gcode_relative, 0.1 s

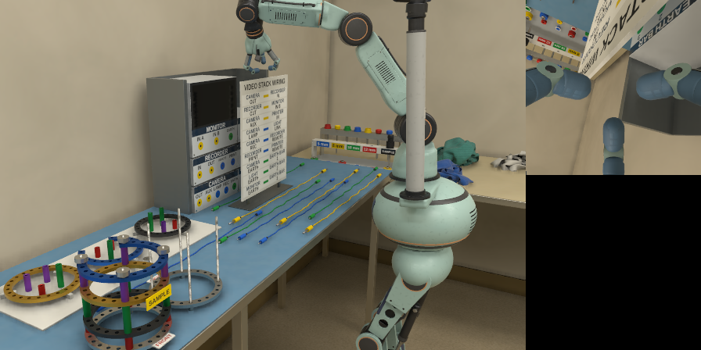R 521 78 483, 10 -59 -80, 99 0 12, 38, tips 0 -27 133, 24 14 132, -23 14 132. Base. Camera -363 1648 606, 47 -84 -28, -87 -49 0

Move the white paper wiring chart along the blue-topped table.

G91 G1 X0.4 Y0.3 Z-5.7 A0.0 B1.5 C-0.1 S38.6
